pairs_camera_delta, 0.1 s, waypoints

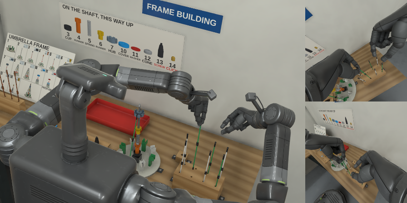R 246 92 1367, -71 56 43, 11 -51 85, 7, tips 15 31 124, 16 62 126, 7 44 74, -10 41 66, -21 39 60. L 171 70 1408, 10 87 49, -52 47 -71, 0, tips 15 -39 124, 17 -52 125, 7 -44 63, -10 -42 56, -22 -41 51. Base. Camera 1247, 6 -80 -59

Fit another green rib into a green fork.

R: position x=-45 y=+1 z=+24 rotation rx=-0.4 ry=-7.2 rz=-1.0 grip=+1 thumb thumb_x=+0 thumb_y=-1 thumb_z=+1 index index_x=+0 index_y=+0 index_z=+0 middle middle_x=+0 middle_y=+0 middle_z=-1 ring ring_x=+0 ring_y=+0 ring_z=+0 little little_x=+0 little_y=+0 little_z=+0 | L: position x=-41 y=+1 z=-11 rotation rx=-1.7 ry=+7.8 rz=+4.2 thumb thumb_x=+1 thumb_y=-10 thumb_z=-3 index index_x=+1 index_y=+9 index_z=-3 middle middle_x=+0 middle_y=+0 middle_z=+0 ring ring_x=-1 ring_y=-1 ring_z=-1 little little_x=+0 little_y=-1 little_z=+0 | base forward=+0 left=+0 turn_left=+0.0
